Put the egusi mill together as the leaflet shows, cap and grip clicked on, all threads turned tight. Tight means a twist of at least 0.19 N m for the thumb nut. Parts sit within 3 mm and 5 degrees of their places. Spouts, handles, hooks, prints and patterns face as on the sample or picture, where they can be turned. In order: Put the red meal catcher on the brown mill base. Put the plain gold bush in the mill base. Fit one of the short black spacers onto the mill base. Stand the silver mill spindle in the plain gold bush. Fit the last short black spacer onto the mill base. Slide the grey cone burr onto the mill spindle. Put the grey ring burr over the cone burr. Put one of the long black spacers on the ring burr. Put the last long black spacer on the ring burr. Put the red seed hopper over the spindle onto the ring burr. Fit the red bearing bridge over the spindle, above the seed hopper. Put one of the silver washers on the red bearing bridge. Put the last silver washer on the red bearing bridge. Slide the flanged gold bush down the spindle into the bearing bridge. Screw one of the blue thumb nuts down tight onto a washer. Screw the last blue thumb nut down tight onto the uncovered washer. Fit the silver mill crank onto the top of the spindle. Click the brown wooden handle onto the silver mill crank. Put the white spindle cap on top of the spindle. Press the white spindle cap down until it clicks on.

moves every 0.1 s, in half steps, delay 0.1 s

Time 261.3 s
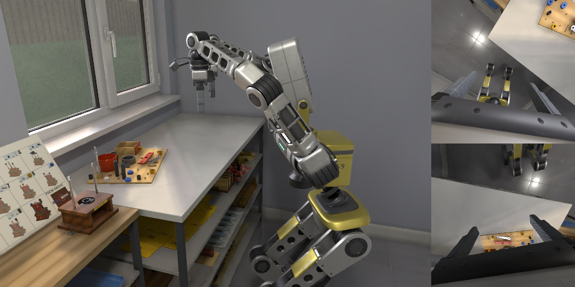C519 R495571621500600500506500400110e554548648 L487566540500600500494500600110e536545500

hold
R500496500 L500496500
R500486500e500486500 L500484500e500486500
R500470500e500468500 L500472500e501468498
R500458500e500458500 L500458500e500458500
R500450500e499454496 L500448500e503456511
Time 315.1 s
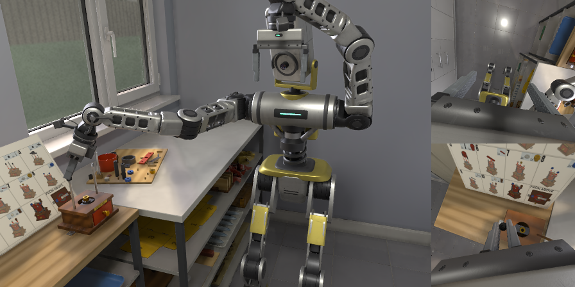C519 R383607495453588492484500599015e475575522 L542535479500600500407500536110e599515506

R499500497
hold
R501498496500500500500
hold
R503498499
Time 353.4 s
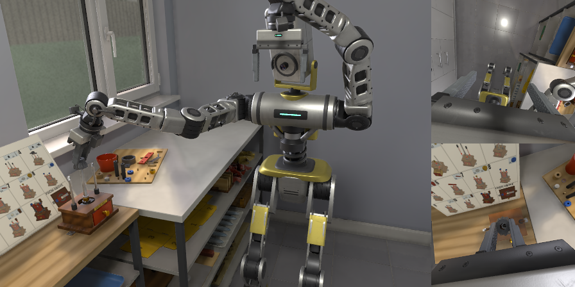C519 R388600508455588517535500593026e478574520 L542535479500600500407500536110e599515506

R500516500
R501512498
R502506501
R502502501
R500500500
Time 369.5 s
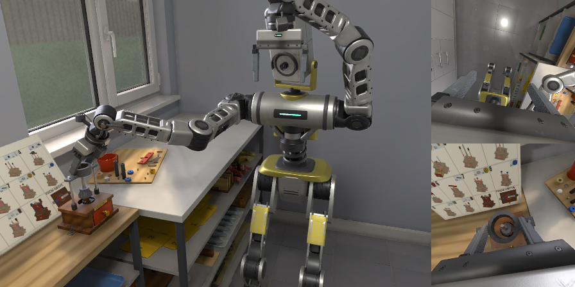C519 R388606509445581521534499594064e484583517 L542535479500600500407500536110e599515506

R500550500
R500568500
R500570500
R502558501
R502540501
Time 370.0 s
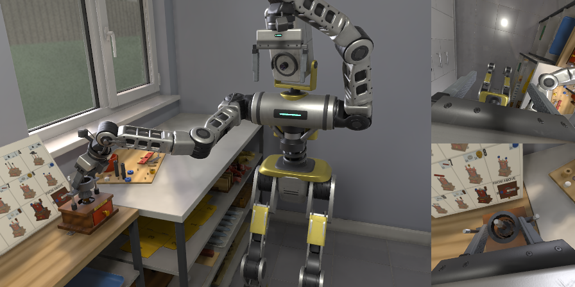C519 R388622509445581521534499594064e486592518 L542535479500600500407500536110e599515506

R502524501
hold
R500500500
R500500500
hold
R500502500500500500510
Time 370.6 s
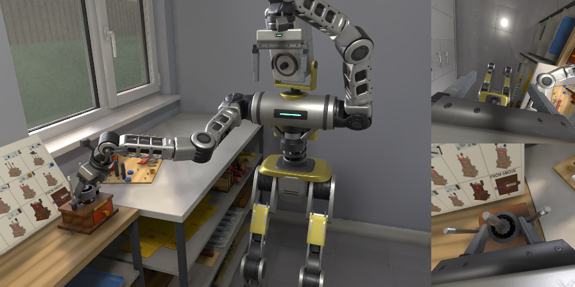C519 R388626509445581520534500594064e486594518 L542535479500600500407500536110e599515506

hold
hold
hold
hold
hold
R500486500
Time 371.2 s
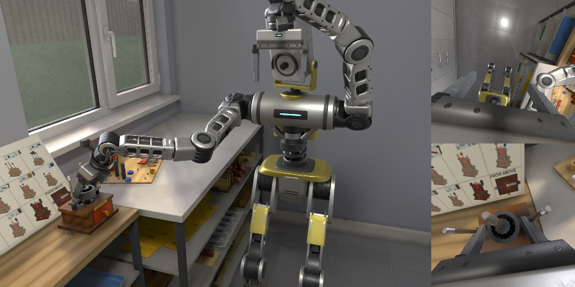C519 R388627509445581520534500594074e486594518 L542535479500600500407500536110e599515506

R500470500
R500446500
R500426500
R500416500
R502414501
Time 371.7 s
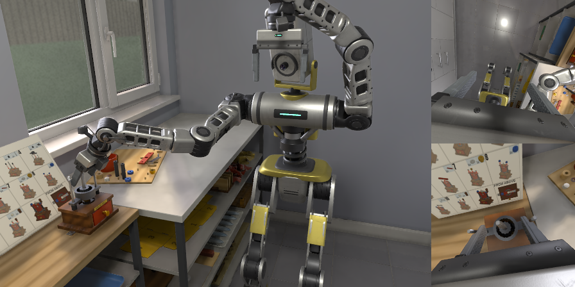C519 R388611508445581520534500594074e485586517 L542535479500600500407500536110e599515506

R501410503
R501418511501502498460
R505458545499502497460e497490501
R511502579499500496470
R512532596499500496500
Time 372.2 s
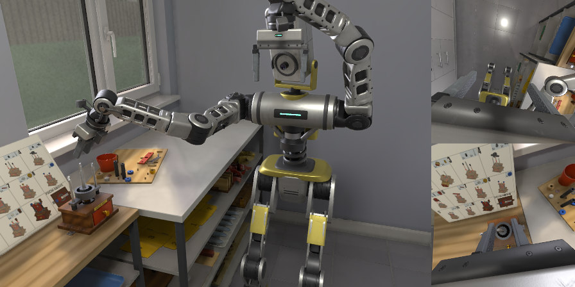C519 R389596518446582520535500594032e484580517 L542535479500600500407500536110e599515506

R514544597497500495500
R513548598497502495500
R514546597499502496500
R514546597499500496500
R514546597499500496500
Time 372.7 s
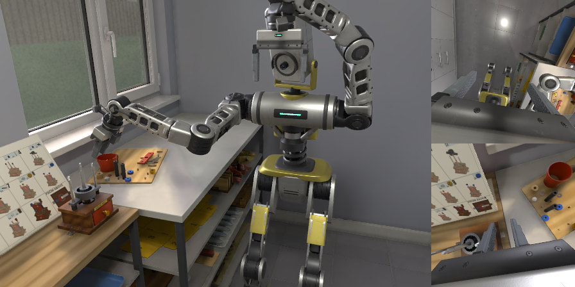C519 R393609545450585519535500594032e486588517 L542535479500600500407500536110e599515506

R513546598499502496500
R513546598497502495500
R514546597498502493500
R514546597
R514542590499500496500
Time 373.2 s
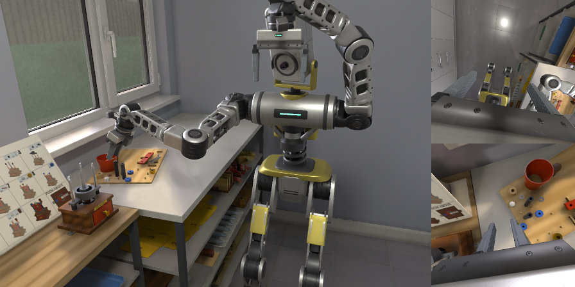C519 R397622571454587518536500593032e479593522 L542535479500600500407500536110e599515506

R511536579499500496500
R507526557
R506518535499500497500
R503508516
hold
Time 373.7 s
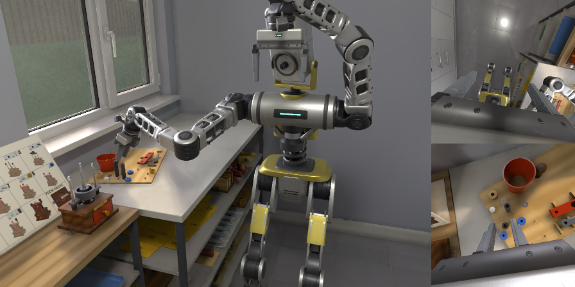C519 R399628585456588517536500593032e474595527 L542535479500600500407500536110e599515506

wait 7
R500502500
hold
hold
hold
R500508500
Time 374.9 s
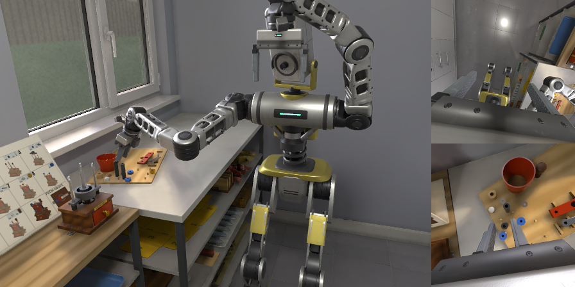C519 R399628585456588517536500593032e473595527 L542535479500600500407500536110e599515506

R500518500
R500532500
R500544500501500503500
R501548498
R502542501
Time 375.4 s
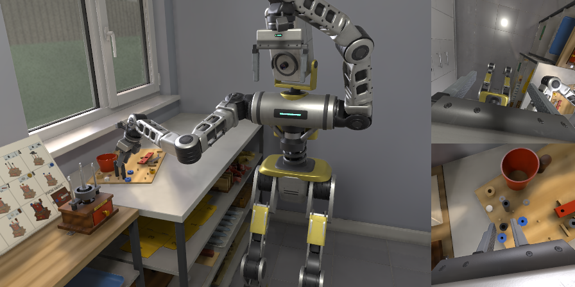C519 R399636585456588517536500593032e475599527 L542535479500600500407500536110e599515506

R500530500
R500518500
hold
R500502500
R500500500500500500468
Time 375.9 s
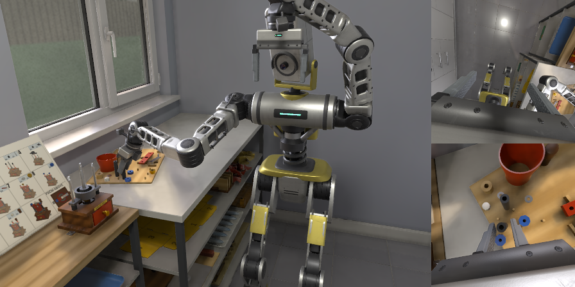C519 R399642585455588517536500593032e476602527 L542535479500600500407500536110e599515506

hold
hold
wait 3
R500488500
R500472500
R501444498
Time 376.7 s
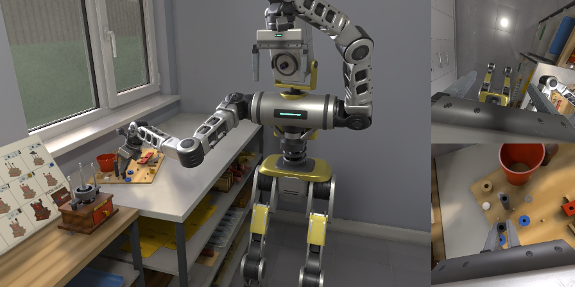C519 R399641585455588517536500593015e476602527 L542535479500600500407500536110e599515506

R498422493
R498410480500498500500
R495406463500494500500e495456490
R491414441501490498500e505460485
R490426426501486498500e512464483
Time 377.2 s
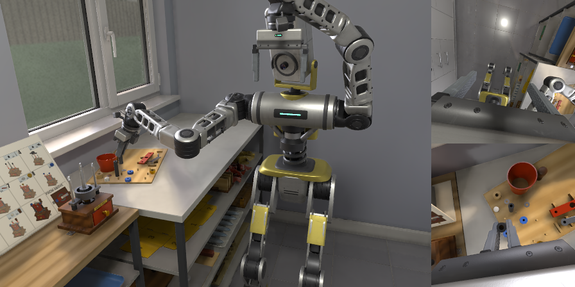C519 R398620580455588516534500594015e474592525 L542535479500600500407500536110e599515506

R488440412500484500500
R486454403497484501500
R486460399498482499500
R486460399500482500500
R488460400500482500500
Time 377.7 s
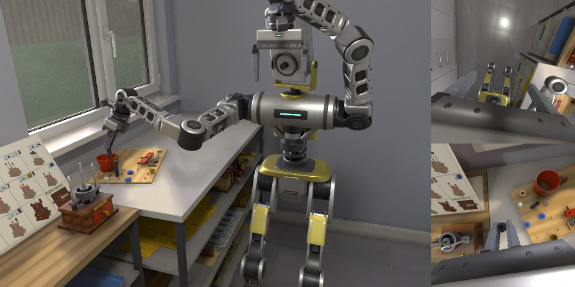C519 R395605556454588509520500598015e479583520 L542535479500600500407500536110e599515506

R488460400500482500500
R488460400500482500500
R486460399497482501500
R486462399497482501500
R488462400500482500500
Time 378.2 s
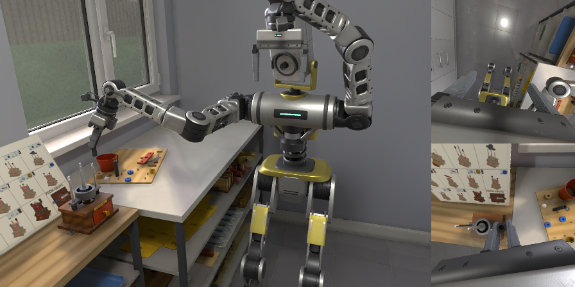C519 R391592526453588501502500600015e482573518 L542535479500600500407500536110e599515506

R488464400500482500500
R487472402498482499500
R488504419497486501500
R491534441497490501500
R496544467500494500500
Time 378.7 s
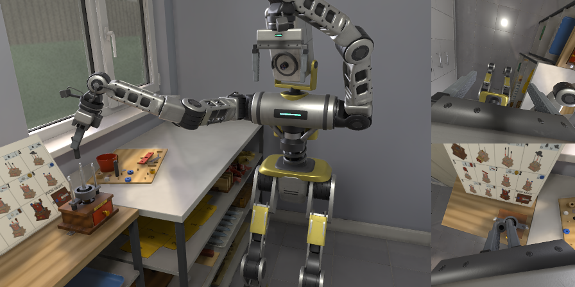C519 R388588501454588494487500599015e478568521 L542535479500600500407500536110e599515506

R498534487
R499518496
R500506500
hold
hold
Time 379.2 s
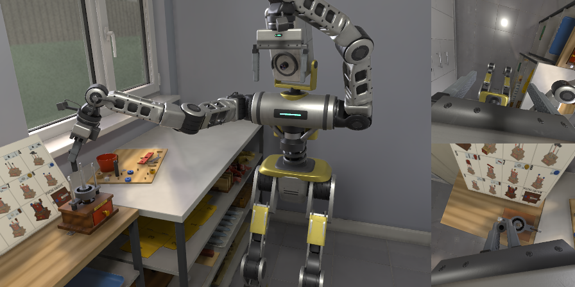C519 R387594498454588493485500599015e478570521 L542535479500600500407500536110e599515506

hold
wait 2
R491500495499500502500
R483504488
R480514485499498502500
R481522486
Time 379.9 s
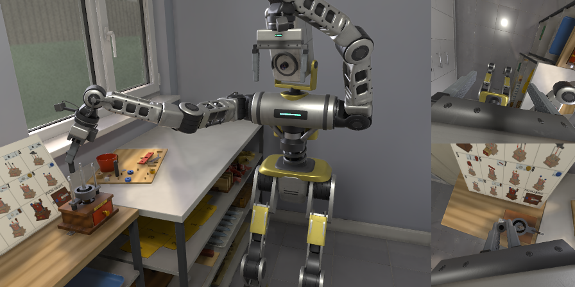C519 R385596496453588493485500599015e475570523 L542535479500600500407500536110e599515506

R488524490
R496518499
R500510500
hold
hold
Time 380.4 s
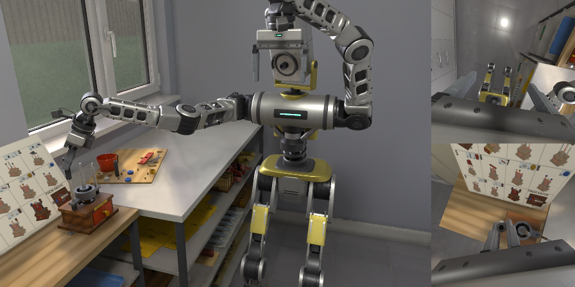C519 R383599495453588493484500599015e474571523 L542535479500600500407500536110e599515506

hold
R500502500
R500506500
R500508500
R500508500
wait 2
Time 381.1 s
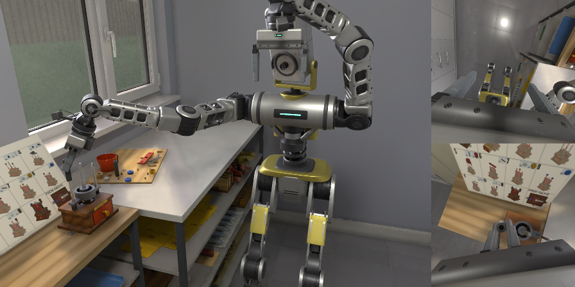C519 R383601495453588493484500599015e474572523 L542535479500600500407500536110e599515506

hold
R502510501
R500526500
R500550500
R500566500
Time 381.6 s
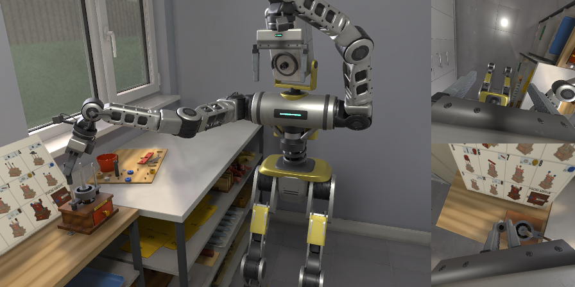C519 R383605495453588493484500599015e475574523 L542535479500600500407500536110e599515506

R500564500
R500554500
R500538500
R500524500
hold
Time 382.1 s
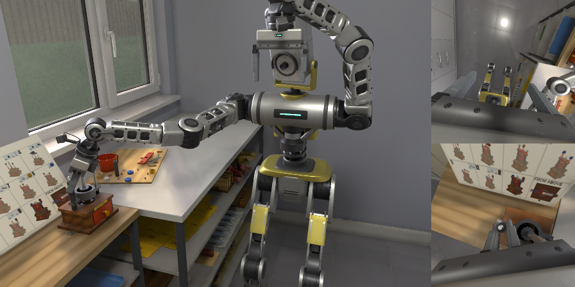C519 R383619495453588492484500599015e477583522 L542535479500600500407500536110e599515506

hold
hold
R500504500500500500511
hold
hold
hold
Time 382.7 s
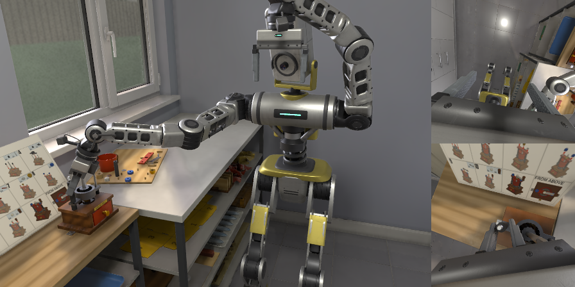C519 R383620495452588492484500599026e477583522 L542535479500600500407500536110e599515506

hold
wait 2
R500486500
R500468500
R499444502
R499424502
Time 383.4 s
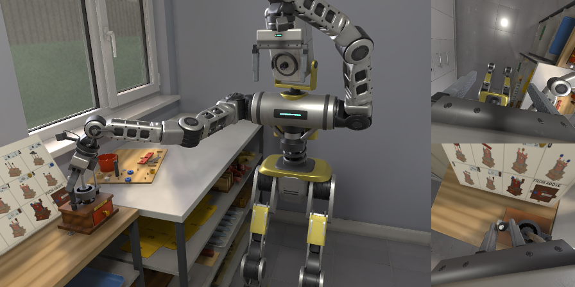C519 R383613495452588492484500599026e476580522 L542535479500600500407500536110e599515506

R501412511500502500500
R503412524500504500507e494458505
R505438558500510500500e503484497
R505470592500514500500
R505498604501516498500
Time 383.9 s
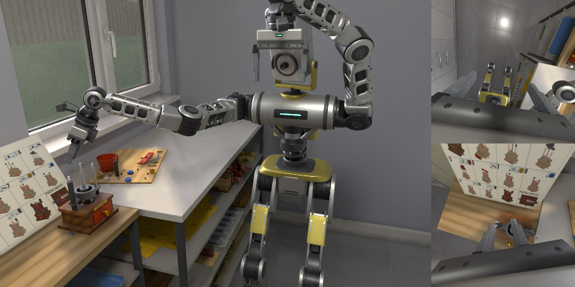C519 R384595507452587496491500600033e477573521 L542535479500600500407500536110e599515506

R508514609501518498500
R507520611500518500500
R507518611500518500500
R506518613501518498500
R506520613501518498500
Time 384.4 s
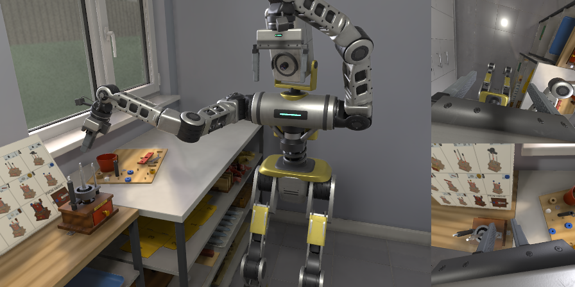C519 R386599535452588502506501600033e478577520 L542535479500600500407500536110e599515506

R507520611501516498500
R507518611503516499500
R505516611502518501500e471518525
R506518609500518500500
R508524609500518500500
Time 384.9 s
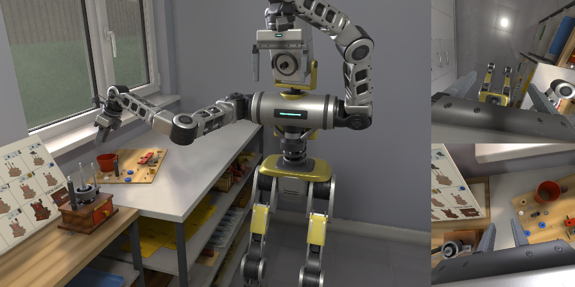C519 R387604565454588510522500598033e472581525 L542535479500600500407500536110e599515506

R507532605501516498500
R505546590501514498500
R504562575500512500500
R505574552502508501500
R503578530502506501500
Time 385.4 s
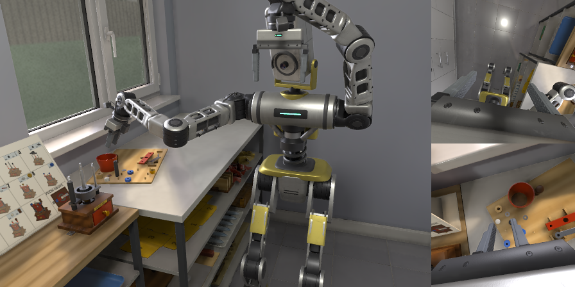C519 R389616590456588516535500594033e464586533 L542535479500600500407500536110e600515506

R502562513
R501538504
R499516502
R500506500
hold
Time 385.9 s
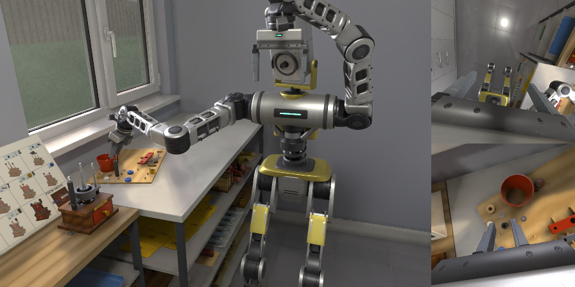C519 R389628593456588517536500593033e465592534 L542535479500600500407500536110e600515506

hold
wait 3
R500506500
R500518500498500499500
R500534500
R499546502
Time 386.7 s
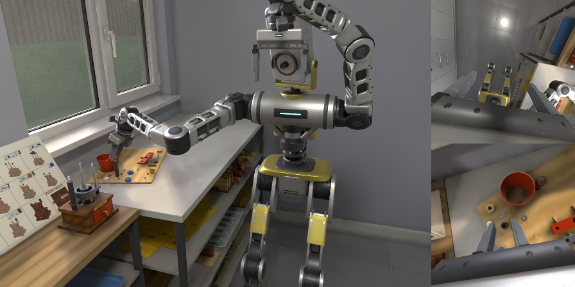C519 R389631593456588517536500593033e465593534 L542535479500600500407500536110e600515506

R498546499
R500540500
R500530500
R500518500
R500510500
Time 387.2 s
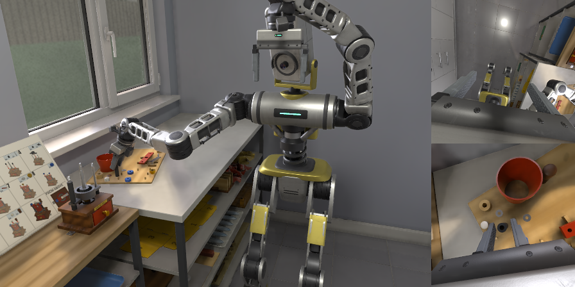C519 R389642593456588517536500593033e466598535 L542535479500600500407500536110e600515506

hold
hold
R500498500500500500467
hold
hold
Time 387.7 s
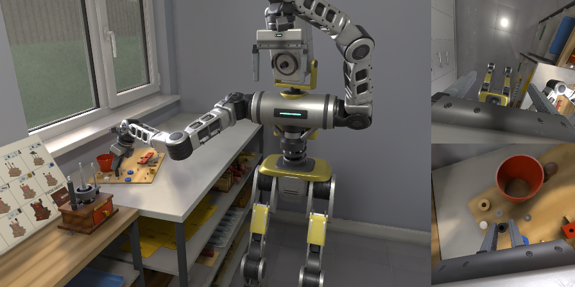C519 R389642593456588517536500593015e466598535 L542535479500600500407500536110e600515506

hold
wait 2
R500490500
R501474498
R502450494
R502432486
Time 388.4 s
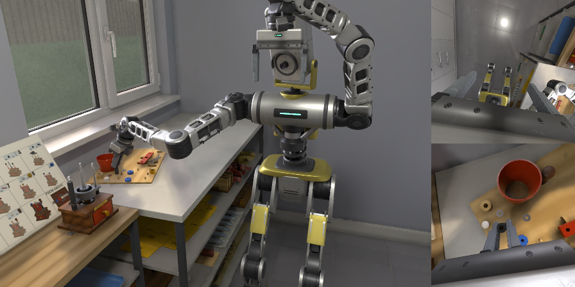C519 R389638592456588517536500593015e466597535 L542535479500600500407500536110e600515506

R505432458
R510440430e528482465
R512448416
R511454411
R510454409
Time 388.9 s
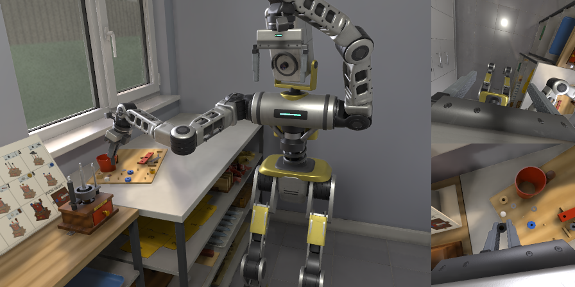C519 R392620574456588517536500593015e473589525 L542535479500600500407500536110e599515506

R512454409
R512456409
R512456409
R512454409
R510454409
